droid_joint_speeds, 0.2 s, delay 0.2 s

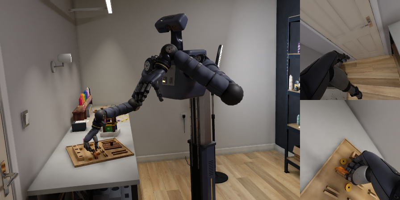R joints 9 37 -22 95 24 -69 29, 488 -320 60, -21 -1 -98, 97 -12 -21, 1, tips 15 36 125, 21 53 124, 5 52 122, -13 68 122, -28 70 110. L joints 40 63 -13 129 64 -100 40, 457 320 436, 0 0 -100, -100 0 0, 96, tips 15 12 123, 21 -106 124, 4 -106 125, -13 -107 122, -28 -104 102. Torso joints 910. Base. Camera 1071 1307 625, -52 -84 -16, -84 54 -6

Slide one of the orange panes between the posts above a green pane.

[0.02, 0.08, 0.06, 0.20, 0.08, -0.20, 0.02, 1.00, 0.000, 0.000, 0.000, 0.000, 0.000, 0.000, 0.000, 0.000, 0.000, 0.000, 0.000, 0.000, 0.000, 0.000, 0.000, 0.00, 0.00, 0.00, 0.00, 0.00, 0.00, 0.00, 0.00, 0.000, 0.000, 0.000, 0.000, 0.000, 0.000, 0.000, 0.000, 0.000, 0.000, 0.000, 0.000, 0.000, 0.000, 0.000, 0.000, 0.000, 0.000, 0.00]
